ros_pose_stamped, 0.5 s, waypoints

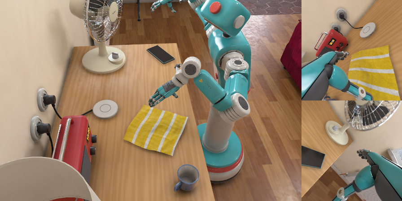R 329 -238 925, 8 0 -100, 100 1 8, 63, tips 10 -24 70, 14 87 70, 2 88 71, -8 88 68, -20 82 56. L 380 290 863, 5 -4 -100, -96 -26 -4, 63, tips 10 19 75, 13 -80 77, 3 -82 75, -8 -82 73, -19 -79 59. Camera 466 927 1507, -5 -70 -71, -100 6 0
right_pose: {position: {x: 0.3289, y: -0.2378, z: 0.9248}, orientation: {x: 0.702, y: 0.711, z: 0.030, w: 0.028}}
right_gripper: {position: 0.0634}
right_thumb: {thumb_x: 0.0098, thumb_y: -0.0243, thumb_z: 0.0700}
right_index: {index_x: 0.0138, index_y: 0.0873, index_z: 0.0701}
right_middle: {middle_x: 0.0025, middle_y: 0.0875, middle_z: 0.0710}
right_ring: {ring_x: -0.0084, ring_y: 0.0880, ring_z: 0.0685}
right_little: {little_x: -0.0204, little_y: 0.0820, little_z: 0.0558}
left_pose: {position: {x: 0.3801, y: 0.2903, z: 0.8632}, orientation: {x: 0.794, y: -0.607, z: 0.031, w: 0.000}}
left_gripper: {position: 0.0634}
left_thumb: {thumb_x: 0.0098, thumb_y: 0.0192, thumb_z: 0.0746}
left_index: {index_x: 0.0133, index_y: -0.0799, index_z: 0.0770}
left_middle: {middle_x: 0.0026, middle_y: -0.0818, middle_z: 0.0754}
left_ring: {ring_x: -0.0082, ring_y: -0.0818, ring_z: 0.0735}
left_little: {little_x: -0.0193, little_y: -0.0790, little_z: 0.0592}

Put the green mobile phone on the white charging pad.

right_pose: {position: {x: 0.3368, y: -0.1913, z: 0.8645}, orientation: {x: 0.610, y: 0.792, z: 0.029, w: 0.009}}
right_thumb: {thumb_x: 0.0098, thumb_y: -0.0158, thumb_z: 0.0758}
right_index: {index_x: 0.0138, index_y: 0.0804, index_z: 0.0746}
right_middle: {middle_x: 0.0025, middle_y: 0.0831, middle_z: 0.0739}
right_ring: {ring_x: -0.0084, ring_y: 0.0827, ring_z: 0.0727}
right_little: {little_x: -0.0199, little_y: 0.0806, little_z: 0.0582}
left_thumb: {thumb_x: 0.0099, thumb_y: 0.0194, thumb_z: 0.0744}
left_index: {index_x: 0.0138, index_y: -0.0819, index_z: 0.0741}
left_middle: {middle_x: 0.0026, middle_y: -0.0825, middle_z: 0.0751}
left_little: {little_x: -0.0195, little_y: -0.0793, little_z: 0.0597}
